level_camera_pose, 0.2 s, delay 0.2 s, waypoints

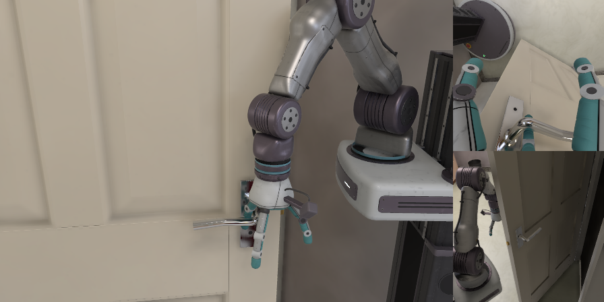R 76 399 636, 0 100 0, -99 0 -10, 119, tips 0 -69 123, 60 35 123, -60 35 123. Camera 1403, 0 34 94, 100 0 0
R519600409500600500401500490119t500500500i500500500m500500500

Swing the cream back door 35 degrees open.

R518597409500600500400500491119m506497503
